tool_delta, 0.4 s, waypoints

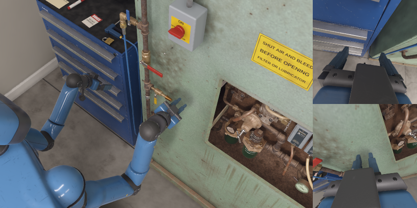R 93 1136 795, 55 34 76, 66 39 -65, 24. L -290 1396 1122, 45 71 54, 77 0 -64, 94. Camera 2218, 0 82 57, 100 0 0

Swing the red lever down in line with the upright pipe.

R551404464500500466500 L500500500
